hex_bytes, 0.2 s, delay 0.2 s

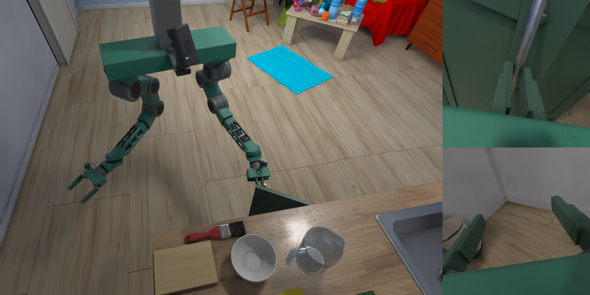R -673 1156 664, -61 19 -77, -78 0 62, 104. L 237 1107 646, 13 13 -98, -99 0 -13, 12. Base. Camera 1333, 3 76 65, 100 -3 0

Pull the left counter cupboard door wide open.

8008008008008008000007CD64666F79480480EFFF800800800
